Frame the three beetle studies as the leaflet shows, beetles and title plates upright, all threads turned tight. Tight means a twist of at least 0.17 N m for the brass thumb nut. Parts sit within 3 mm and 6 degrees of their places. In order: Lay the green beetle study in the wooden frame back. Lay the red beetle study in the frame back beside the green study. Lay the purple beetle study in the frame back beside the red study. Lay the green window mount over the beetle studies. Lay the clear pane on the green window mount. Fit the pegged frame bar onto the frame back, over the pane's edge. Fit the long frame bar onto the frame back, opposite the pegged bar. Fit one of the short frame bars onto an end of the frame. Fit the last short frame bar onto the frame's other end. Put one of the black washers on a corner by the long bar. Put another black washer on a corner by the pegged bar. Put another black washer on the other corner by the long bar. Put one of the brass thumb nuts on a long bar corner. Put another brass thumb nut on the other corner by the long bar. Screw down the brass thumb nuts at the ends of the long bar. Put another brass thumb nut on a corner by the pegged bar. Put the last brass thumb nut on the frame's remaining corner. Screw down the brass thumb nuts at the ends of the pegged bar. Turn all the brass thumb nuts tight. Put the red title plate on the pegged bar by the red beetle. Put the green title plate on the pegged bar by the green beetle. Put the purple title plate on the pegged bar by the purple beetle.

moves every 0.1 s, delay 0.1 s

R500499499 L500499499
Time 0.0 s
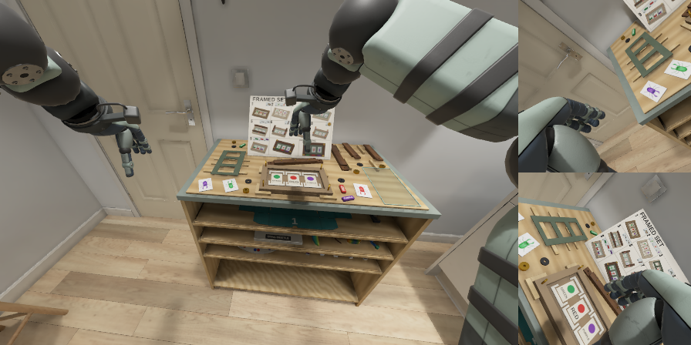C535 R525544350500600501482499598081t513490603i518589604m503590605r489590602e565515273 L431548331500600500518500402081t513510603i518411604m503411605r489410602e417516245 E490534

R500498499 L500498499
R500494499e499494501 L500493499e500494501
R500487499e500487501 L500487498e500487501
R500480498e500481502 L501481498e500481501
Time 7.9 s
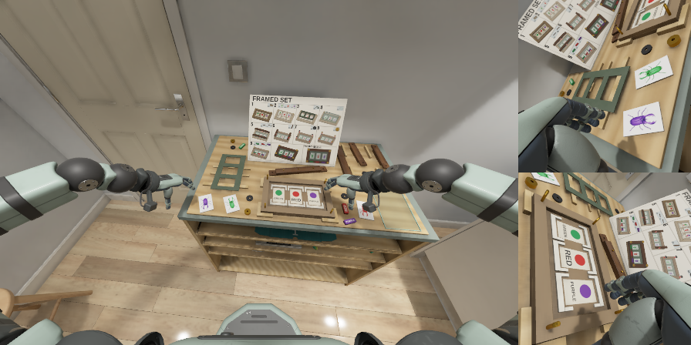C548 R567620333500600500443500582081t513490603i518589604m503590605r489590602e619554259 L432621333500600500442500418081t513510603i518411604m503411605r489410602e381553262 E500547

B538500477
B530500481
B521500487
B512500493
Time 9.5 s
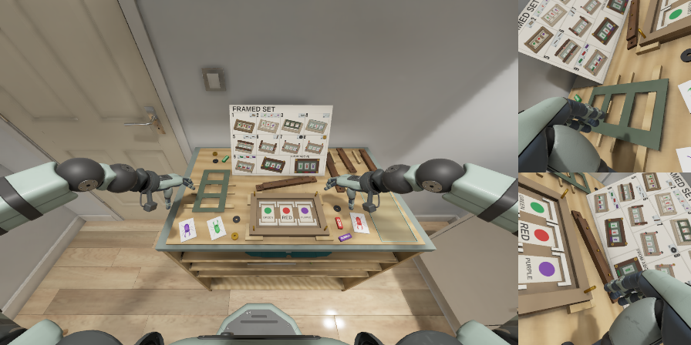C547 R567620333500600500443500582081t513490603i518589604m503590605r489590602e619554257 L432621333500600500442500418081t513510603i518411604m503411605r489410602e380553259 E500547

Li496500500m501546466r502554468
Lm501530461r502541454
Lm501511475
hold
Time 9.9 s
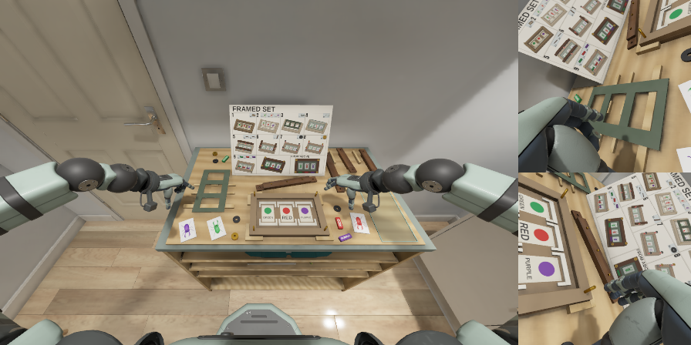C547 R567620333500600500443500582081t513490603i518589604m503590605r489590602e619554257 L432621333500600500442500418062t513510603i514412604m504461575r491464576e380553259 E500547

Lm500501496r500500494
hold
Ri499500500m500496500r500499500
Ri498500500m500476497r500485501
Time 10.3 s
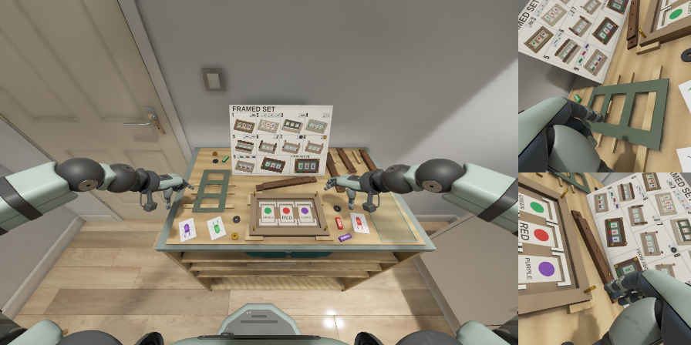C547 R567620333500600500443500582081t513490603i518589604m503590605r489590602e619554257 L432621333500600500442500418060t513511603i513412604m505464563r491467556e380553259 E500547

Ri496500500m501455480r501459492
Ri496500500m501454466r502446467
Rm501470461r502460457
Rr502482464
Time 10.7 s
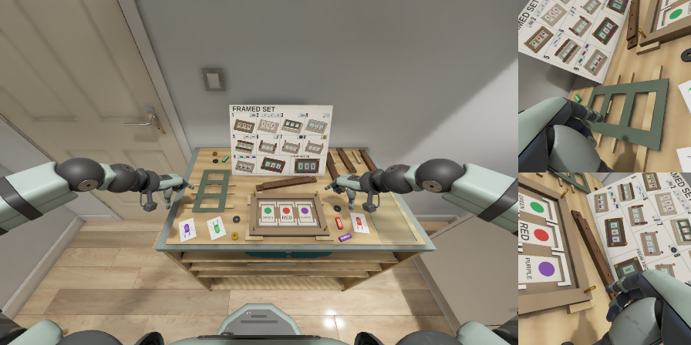C547 R567620333500600500443500582064t513490603i514589604m504543582r490541585e619554257 L432621333500600500442500418060t513511603i513412604m505464563r491467556e380553259 E500547

Rr501497483
Rr500499494
R500500499500501500500t500501500i500498500r500500495 L501500498500501500500t500499500i500502500
R503502497500507500500t500504501i500495501 L509505494500505500500t500496501i500505501
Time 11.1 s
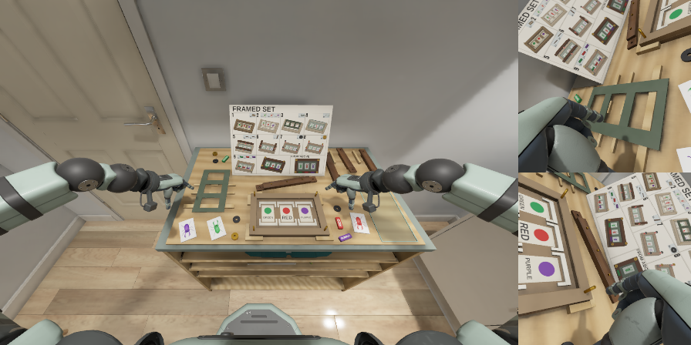C547 R567620333500600500443500582060t513489603i513588604m505537563r492533559e619554257 L432621333500600500442500418060t513511603i513412604m505464563r491467556e380553259 E500547

R506504495500516500500t500508501i500492498 L520512487500511500500t500492501i500508498
R510506493500526500500t500508498i500492493 L532520479500517500500t500491498i500508493
R512508492500534499500t500507497i500494491 L542525473500522500500i500506491
R514510492500539499500t500506494i500499495 L545527472500525500500t500494494i500501495
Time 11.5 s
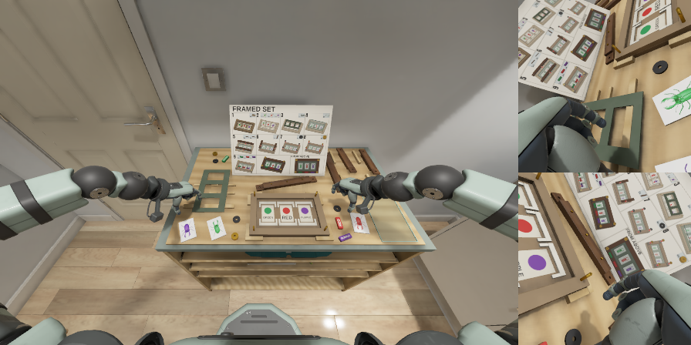C547 R570622331500600500468500595046t513498604i513576602m505537563r492533555e619555256 L442627327500600500428500430045t513502604i513424602m505464563r491467556e381554261 E500547

R514510492500541499500t500504494i500500497 L543526473500524499500t500496494i500500497
R515511491500542500500t500506500i500495499m501500499 L535521478500519499500t500494500i500505499r500500499
R514510491500542500500t499500500i500499499e474480533 L525514484500514499500t500501500i500501499
R514510490500542500500t499500499 L513507491t500500499
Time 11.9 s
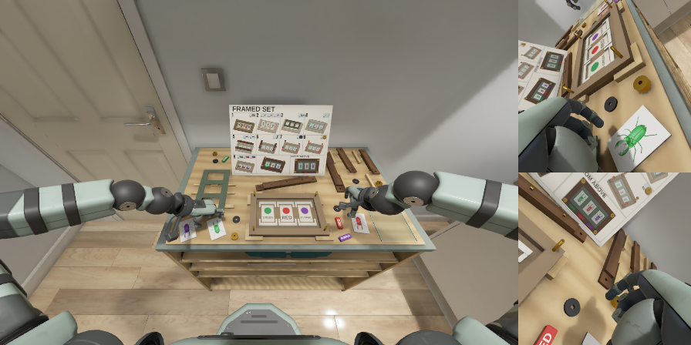C547 R576627328500600500526500596038t513504599i513573598m505537563r492533555e615549262 L458637317500600500410500456038t513496599i513427598m505464563r491467555e386554271 E500547

R514509491500542499500e458476540 L504502496500503500500
R514509491500542499500e448471538
R514510491501542499500t500500499e442472534 Lr500500501
R515510491501542499500e450484528
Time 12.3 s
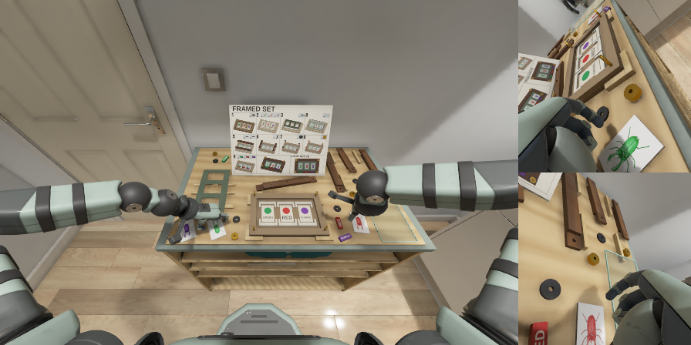C547 R582632324500600499576500565040t512503597i513574598m506537562r492533555e598539277 L461638316500600500408500460039t513496598i513426598m505464563r491467555e388554273 E500547

R515509491500542500500e460494523
R515510491500540500500e472503519
R514509492501537500500e477506516
R511507493500529500500e485507512
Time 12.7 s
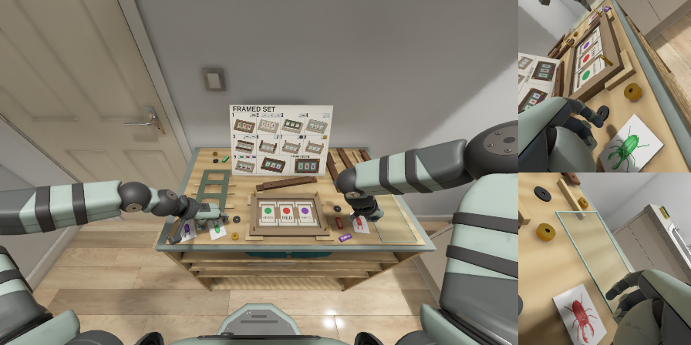C547 R589636321500600499599500511039t512504597i513574598m506537562r492533555e582535287 L461638316500600500408500460039t513496597i513426598m505464563r491467556e388554273 E500547

R507504495500520500500
R504502496500511500500
hold
R500500499
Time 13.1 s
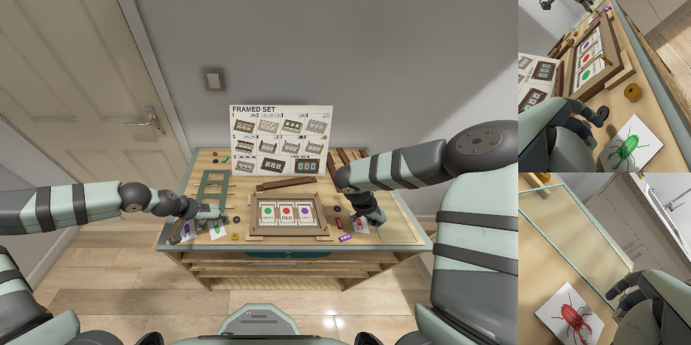C548 R591638319500600500599500486039t512504597i513574598m506537562r492533555e578537290 L461638316500600500408500460039t513496597i513426598m505464563r491467556e388554273 E500547

hold
hold
hold
L501508501500499499500
L501516502501498499500
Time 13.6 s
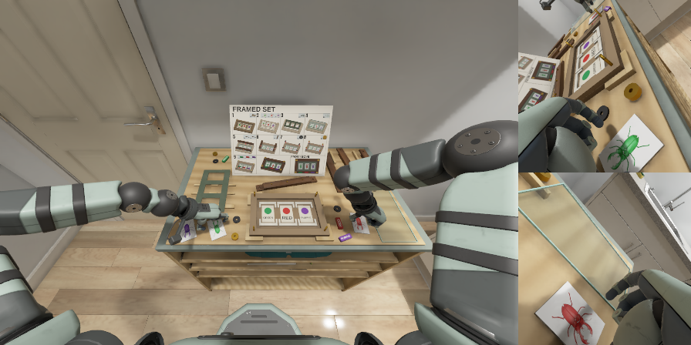C547 R591638319500600500599500486039t512504597i513574598m506537562r492533555e578538290 L461638316500600500408500460039t513496597i513426598m505464563r491467556e388554273 E500547

L501518501
L501513500
L500507499
hold
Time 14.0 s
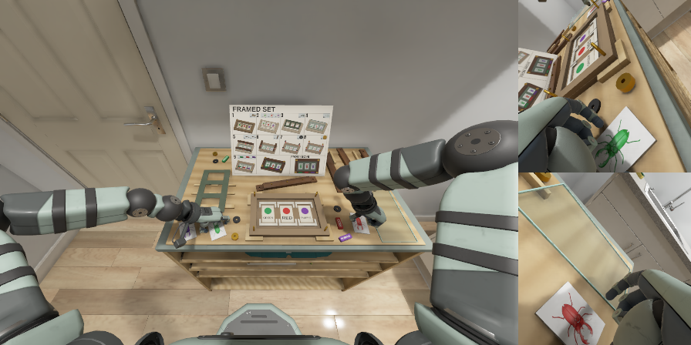C548 R591638319500600500599500486039t512504597i513574598m506537562r492533555e578538290 L461645317501600501409501458040t513497597i513426598m505464563r491467556e389557276 E500547

hold
L500501499
Lt500499498i500501498
L500503499t500496494i500505494e498506500
L500504499t500495494e499507501
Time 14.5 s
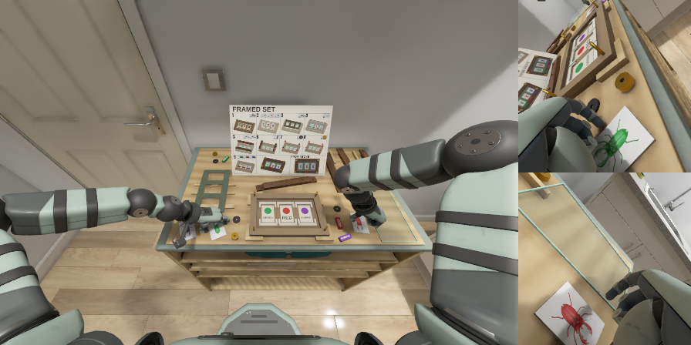C547 R591638319500600500599500486039t512504597i513574598m506537562r492533555e578538290 L461645317500600501409501458039t513496597i513426597m505464563r491467556e389558276 E500547

L501504499t500495496i500504496e502504503
Lt500495498i500504499
Lt500494499i500504499
Lt500499500i500501500
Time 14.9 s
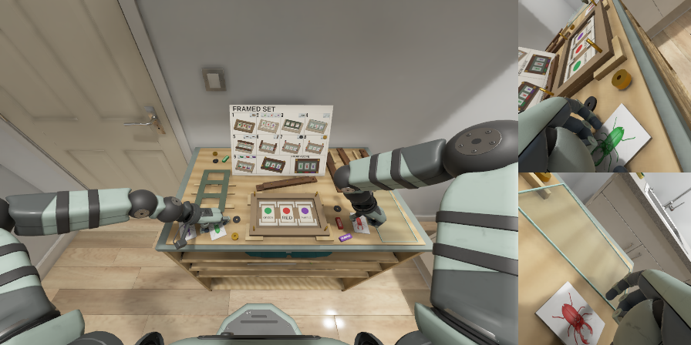C547 R591638319500600500599500486039t512504597i513574598m506537562r492533555e578537290 L461646317501600501409501458031t513491591i513431592m505464563r491467556e389559276 E500547

Lt500498500i500503499m501500498r500499498
Lt500497500m501500497r500500497
Lt500495499i501506499
Lm500500497r500500498
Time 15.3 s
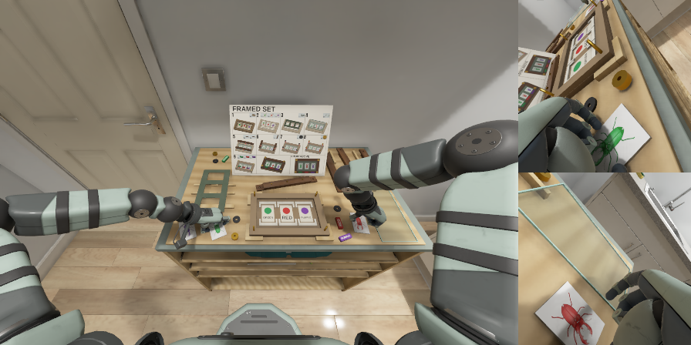C547 R591638319500600500599500486039t512504597i513574598m506537562r492533555e578537290 L461646317501600501409501458030t513490591i513431591m506464560r491466554e389559276 E500547

L500494499m500500497r500500498
L500486499t500495499r500500498
L501475499i501507499m500500497r500500498
L504468500
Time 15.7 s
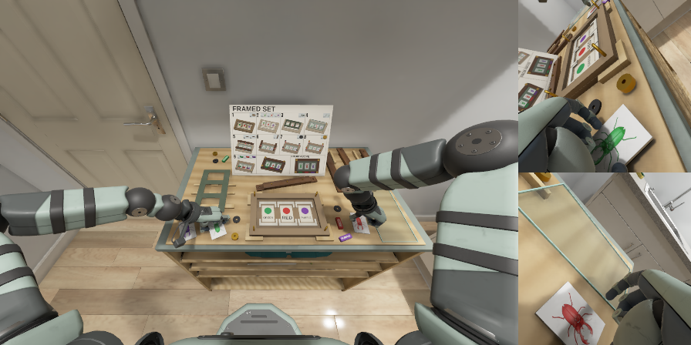C548 R591638319500600500599500486039t512504597i513574598m506537562r492533555e578537290 L461643317501600501409501458029t513489591i513431592m506464557r491466552e389558275 E500547

L518471504500501500500m500500497r500500498
L535479509499503500500
L550489514500506500500m500499498r500499498
L558497516500508500500e546496540
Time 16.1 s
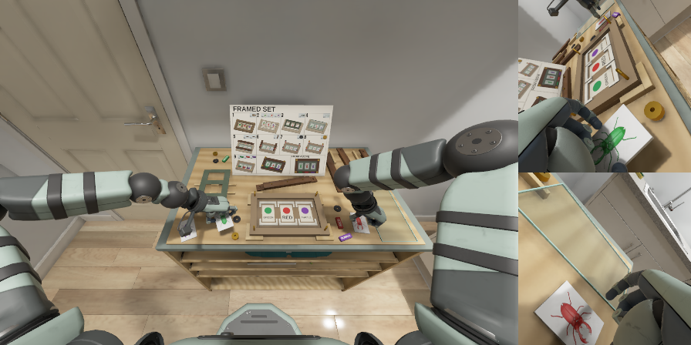C547 R591638319500600500599500486039t512504597i513574598m506537562r492533555e578537290 L471632320501600500408501461029t513489591i513431592m506464554r491466550e394551278 E500547

L560500516500513500500e551501539
L559500515500518500500m500499499r500499499e554503535
L556499514501521500500
L550501512501520499500
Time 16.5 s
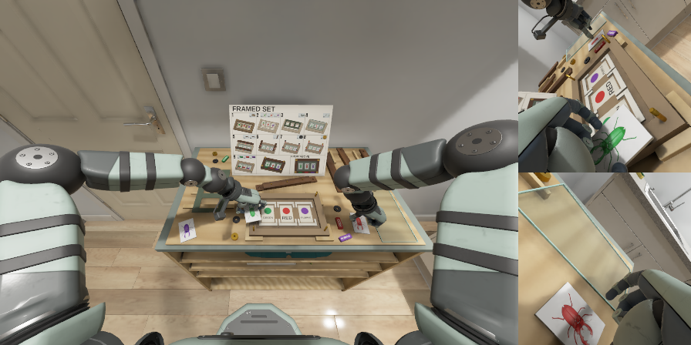C548 R591638319500600500599500486039t512504597i513574598m506537562r492533555e578537290 L495632327500600500402500481030t513489591i513431592m506462553r491465548e414549293 E500547

L534507508500514499500r500499499
L516511504500508500500
L504509501
L499503499
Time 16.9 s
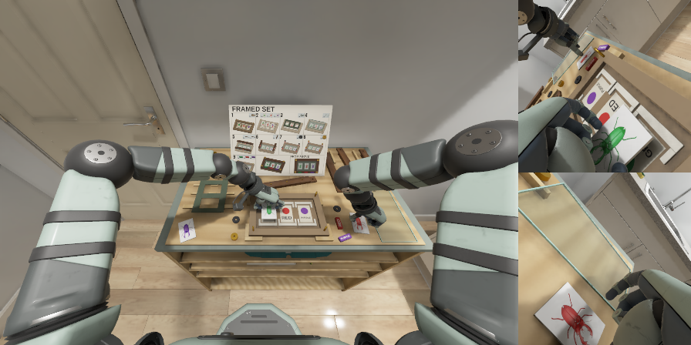C548 R591638319500600500599500486039t512504597i513574598m506537562r492533555e577537290 L507635330500600500400500499030t513489591i513431592m506462553r491464547e430552300 E500547

hold
hold
hold
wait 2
L498499499
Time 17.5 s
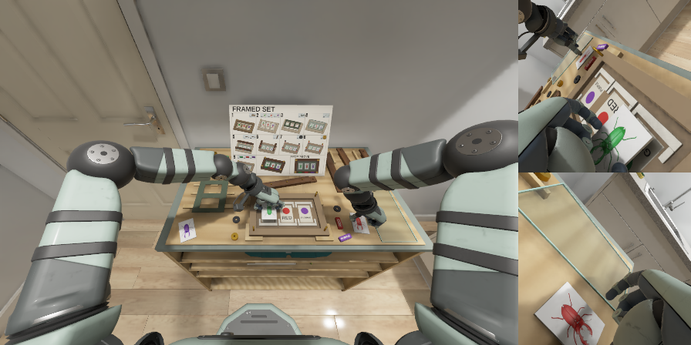C548 R591638319500600500599500486039t512504597i513574598m506537562r492533555e578537290 L507636330500600500400500499030t513489591i513431592m506462553r491464547e430553300 E500547

hold
hold
hold
R499506503501500500500 L499504499502500503500
R497514506502500499500 L499509499503500505500
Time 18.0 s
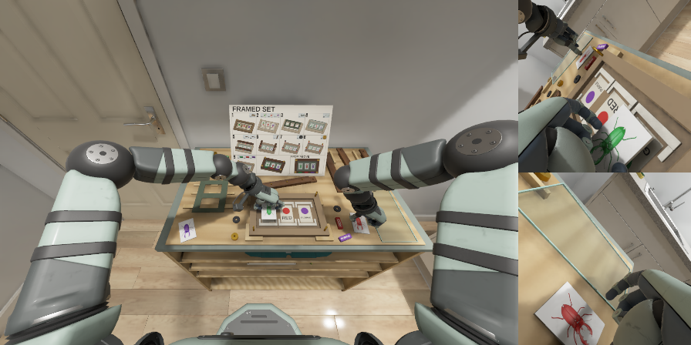C548 R591638319500600500599500486039t512504597i513574598m506537562r492533555e578537290 L507636330500600500400500499030t513489591i513431592m506462553r491464547e430553300 E500547

R498516504 L499510499502500505500
R499514501 L499509499501500503500
R499508499 L499507498
L499505498
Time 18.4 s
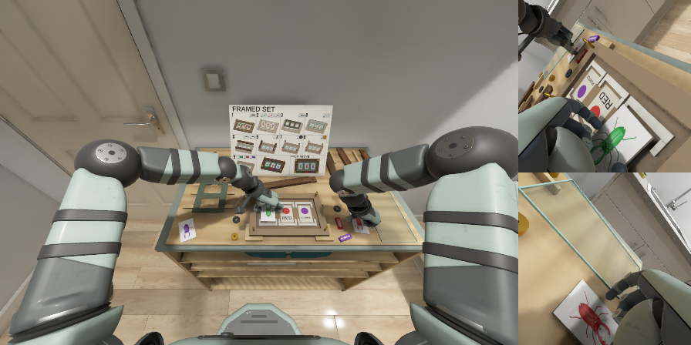C548 R590644321501600501599500486039t512504597i513574598m506537562r492533555e576542293 L507640330494600503400494499030t513489591i513431592m506462553r491464547e434553301 E500547

hold
L501501499
Rt500499500
L501500498
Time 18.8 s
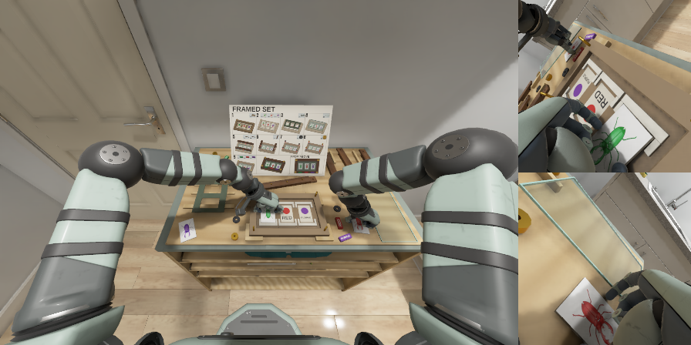C548 R590645321500600501599500486039t512504597i513574598m506537562r492533555e576542294 L507641330494600503400494499030t513489591i513431592m506462553r491464547e434554301 E500547

L500500498500500499500
L500500498499500499500
L500501499498500499500
Ri499501500 L500501499498500499500
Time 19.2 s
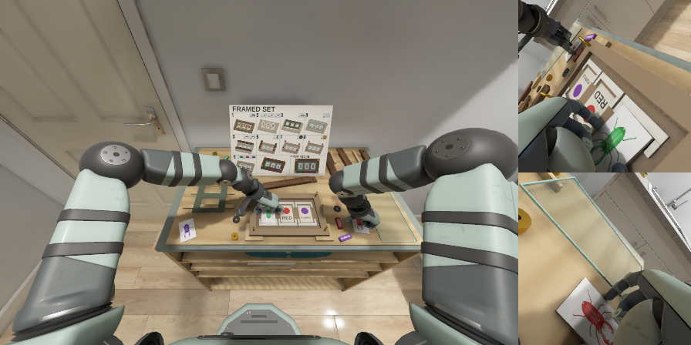C548 R590645321500600501599500486039t512504597i513575598m506537562r492533555e576542293 L507642330495600502400495499030t513489591i513431592m506462553r491464547e434554301 E500547

hold
Rt501499500
hold
Rt501498501
Rt501501498i500498498 Lt500496499i501505499
R500502499t500505495i500495494 Lt500499500i500502500
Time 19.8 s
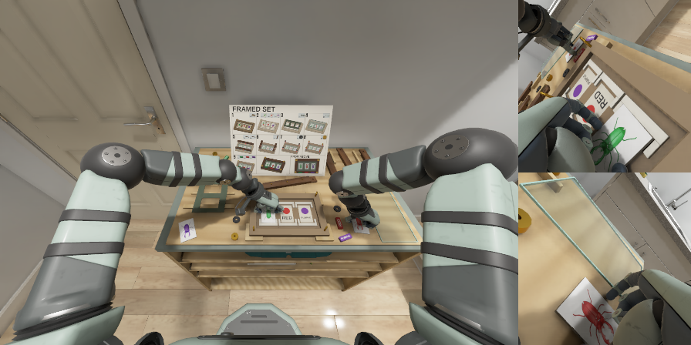C548 R590645321501600501599500486039t512504597i512575598m506537562r492533555e576542294 L507642330496600501400496499030t513489591i513431592m506462553r491464547e434555302 E500547

R500504499 L500499499t500501500i500500501
R500503499t500505496i501495496 Li500499501
R500501499t501505498i501495499 L500498499t499501500i500498502
Rt501505499 L499497499t500502500i500498502
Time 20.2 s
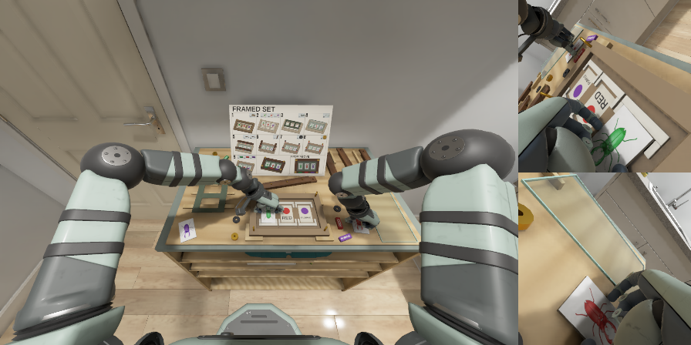C548 R590646321500600501599500486032t513509591i513569592m506537562r492533555e576543294 L507642330496600501400496499031t513490591i513431593m506462553r491464547e434555302 E500547

R500500499t500501500i500499500 L499495499t500503502i500496504m500500501r500500501
Rt499503500i500497499m500500498r500501498 L499491499t500505505i500495505m500501504r500501504
Rm500500497r500500497 L498487499t500504504i500497503m500502506
Rt500505499i501494499 L491485497500499500500t500503503m500501506r500501504
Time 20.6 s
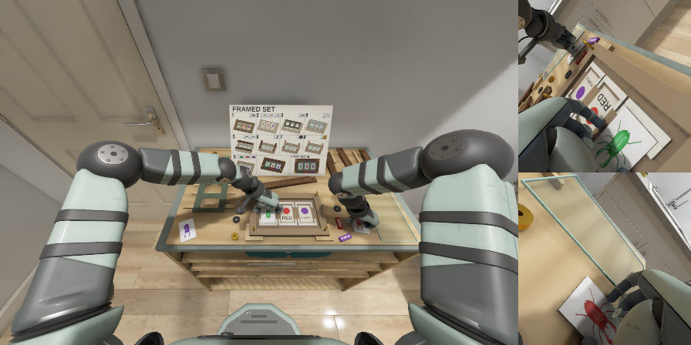C548 R590646321501600501599500486030t513510591i513568591m506537561r492534554e576543294 L507639330496600501400496499038t513494595i513426598m506463555r491464549e433554301 E500547

R500499498m500500497r500500498 L479486495500497499500m500500505r500501504e476493492
R500494498m500500497r500500498 L461491492500494499500m500500504r500501504e461495487
R499485499r500500498 L447497489500491499500e450498481
R498473499500498500500 L439500487501490499500
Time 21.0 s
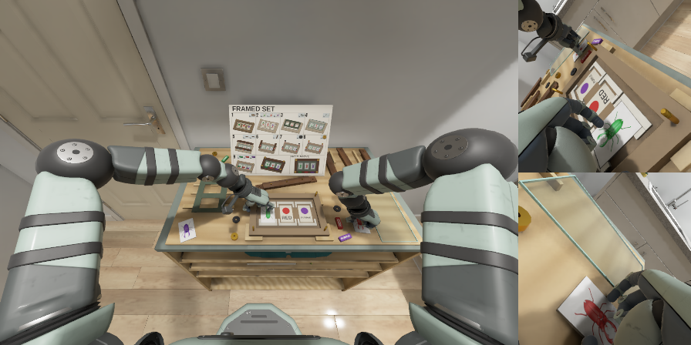C548 R590645321500600501599500486029t513511591i513569592m506537557r492534551e576543293 L495635327496600500400497493039t513496596i513426598m506463561r491466554e423550297 E500547

R495466499500495500500t500505499m500500497r500500498 L437501486501490499500
R487471500500483500500 L438501486500491499500r500500501
R479482502500470500500 L439501486500491499500
R473492504500461500500i501493498m500501498r500501498 L439501487500490499500e455510458
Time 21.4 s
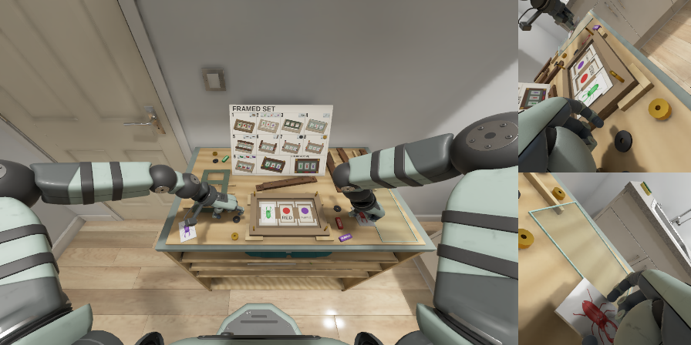C547 R587633322500600501600500503029t513511591i513569592m506537555r492534549e576533288 L470635322498600501402499479039t513496596i513426598m506464562r491466555e401549285 E500547

R470498504500457500500 L439501488499490500500e458513455
R468500504500455500500 L442501488499491500500
R469500504500455500500e514496491 L447500489500492500500
R469500503500455501500t499505499r500501499 L459500491500493500500
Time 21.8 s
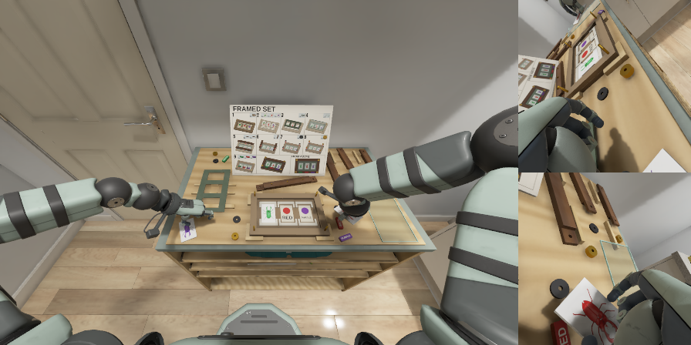C547 R574632324501600501579499561030t514511591i513569592m506538553r492535548e576528284 L445636317500600500406500466039t513496596i513426598m506464562r491466556e384555266 E500547

R470500503500455501500 L473500493500495500500
R471500504500454501500 L487500496
R470500504500454500500
R470500504500454500500
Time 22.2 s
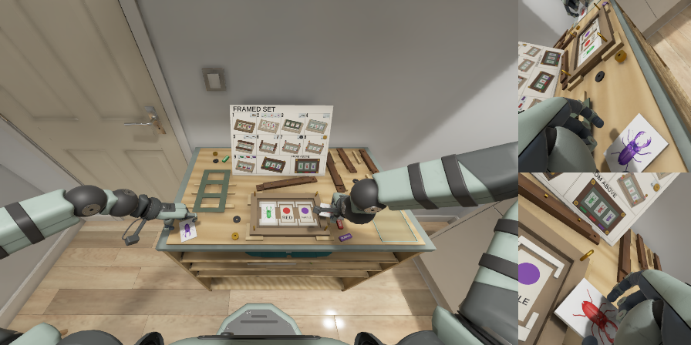C547 R561632326500600501525499597030t513511591i513569592m506538553r492536547e587529279 L435637315501600501408501460039t513496596i513426598m506464562r491466556e377560255 E500547

R470500504500454500500
R469500504500455501500e527522492
R469500503500454501500 L500499499
R469500503500454501500
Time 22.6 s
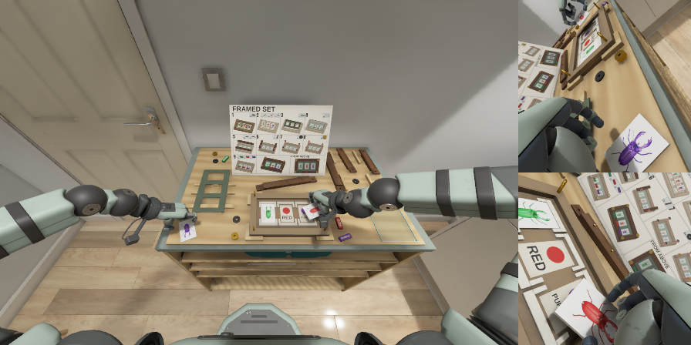C547 R548632328500600500461499592030t513511591i513569592m506538553r492536547e600536274 L435636315500600500408500461039t513496596i513426598m506464562r491466556e377560255 E500547

R469499504500454501500
R469499504500454500500
R469499504500455500500
R470500503500457500500
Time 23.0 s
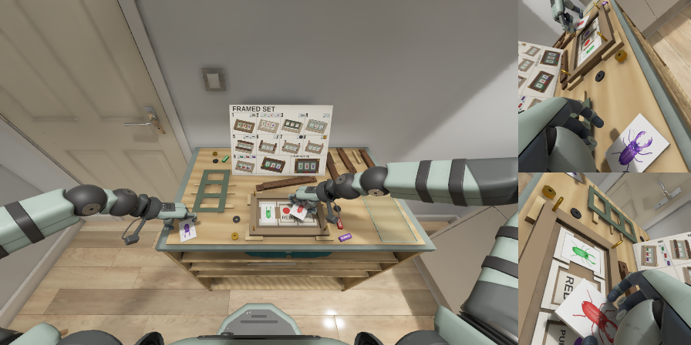C547 R534632329500600500412500548030t513511591i513569592m506538553r492536547e598540279 L435636315500600500408500461039t513496596i513426598m506464562r491466556e377560255 E500547

R473501502500461501500
R482507501500473501500
R492512500500486500500
R498509499500495500500
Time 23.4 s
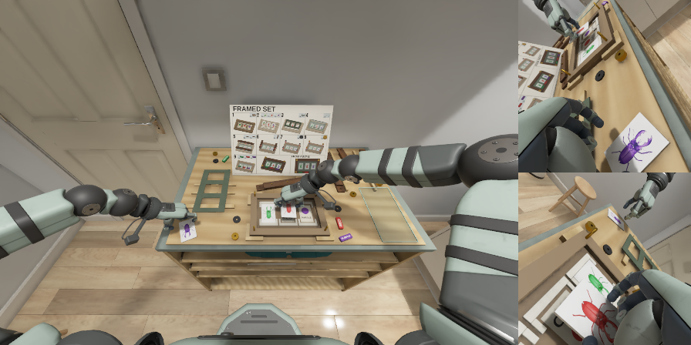C548 R525634330500600500400500502030t513511591i513569592m506538553r492536547e586541288 L435636315500600500408500461039t513496596i513426598m506464562r491466556e378560254 E500547

hold
R501500498
hold
hold
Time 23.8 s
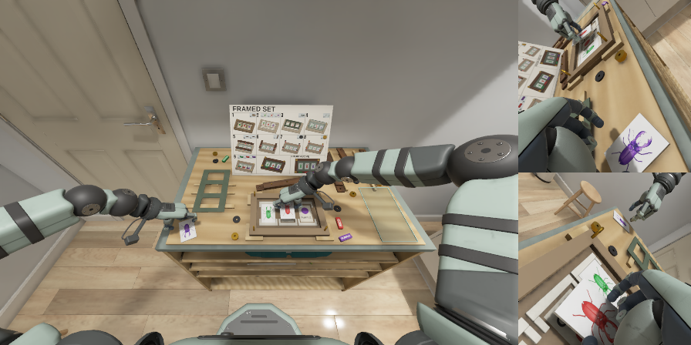C547 R524636330500600500400500500030t513511591i513569592m506538553r492536547e584543290 L435636315500600500408500461039t513496596i513426598m506464562r491466556e377560254 E500547

hold
L501499499
R502500499 L502499499
hold
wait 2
